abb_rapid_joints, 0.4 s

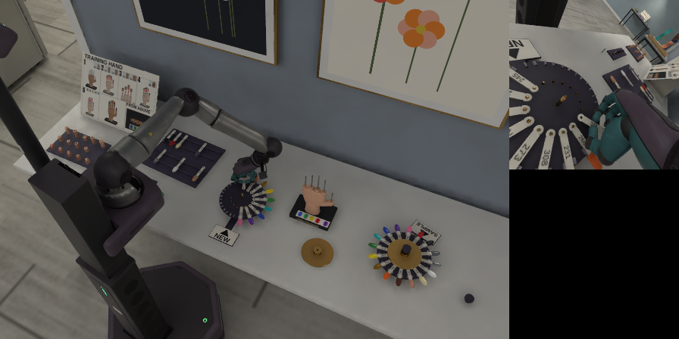R joints -1 90 -54 70 -105 -94 -5, 474 -162 49, 2 1 -100, -51 86 0, 1, tips 18 35 106, 19 57 108, 6 45 63, -10 42 56, -22 41 51. Torso joints 813. Base. Camera -384 -880 1501, 50 39 -78, 57 -82 -4
MoveAbsJ [-1.4,90.1,-54.5,69.8,-105.3,-93.9,-4.8], vmax, fine, tool0;
g_MoveTo 1.0;
Set_thumb [17.7,35.1,106.0];
Set_index [18.9,56.9,107.8];
Set_middle [6.3,45.4,62.7];
Set_ring [-9.8,42.3,56.1];
Set_little [-21.9,41.2,51.1];
Set_torso [813.3];
Set_base [0.0,0.0,0.0];

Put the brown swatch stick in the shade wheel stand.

MoveAbsJ [-1.6,91.3,-54.6,68.1,-105.9,-93.9,-2.7], vmax, fine, tool0;
g_MoveTo 0.6;
Set_thumb [18.3,39.6,103.9];
Set_index [19.5,52.7,105.7];
Set_middle [6.3,45.5,62.7];
Set_ring [-9.9,41.7,56.7];
Set_little [-21.3,40.4,51.7];
